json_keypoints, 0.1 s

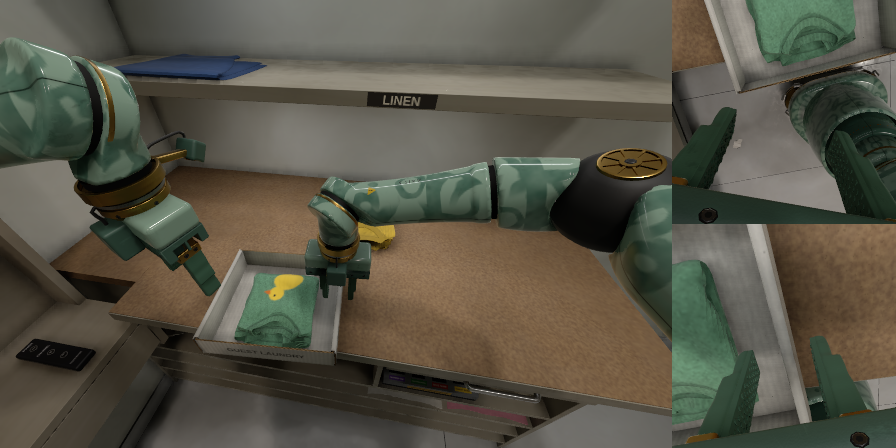R 487 34 77, 0 0 -100, 0 -100 0, 39. L 380 221 246, 5 -6 -100, -46 -89 3, 69. Base. Head 6 40. Camera 178 9 516, 76 7 -65, 10 -100 0
{"right": {"points": [487.5, 34.6, 197.4, 487.2, 63.8, 77.3, 487.4, 5.0, 77.4]}, "left": {"points": [373.8, 228.2, 366.0, 359.9, 181.6, 247.7, 400.4, 260.3, 245.0]}, "base": [0.0, 0.0, 0.000], "head": [0.098, 0.701]}

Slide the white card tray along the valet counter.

{"right": {"points": [487.6, 33.8, 186.0, 487.0, 61.6, 66.0, 487.5, 5.4, 66.1]}, "left": {"points": [374.0, 228.1, 366.0, 360.0, 181.5, 247.7, 400.6, 260.2, 245.1]}, "base": [0.0, -0.1, 0.000]}
